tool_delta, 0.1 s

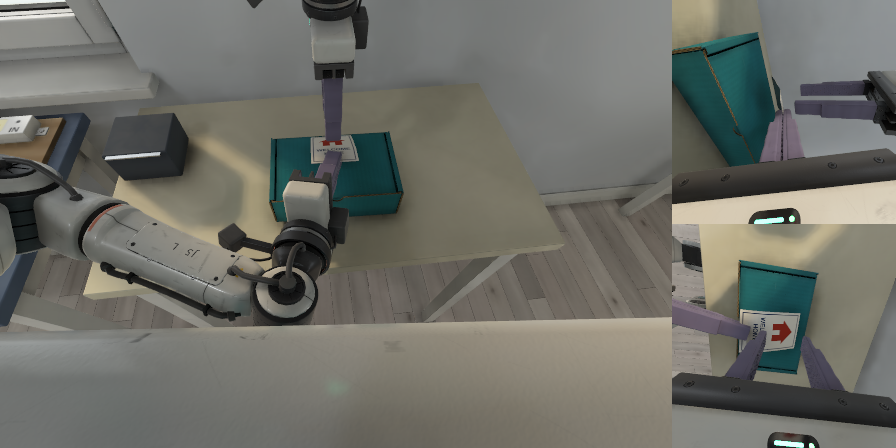R -7 348 399, 0 100 3, -8 -3 100, 57. L -5 372 328, 18 25 95, -2 -97 26, 0. Base. Head -1 60. Camera 506, 0 87 50, 100 0 0

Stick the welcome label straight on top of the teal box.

R500501525500500500460 L500477503500500500499 E500500
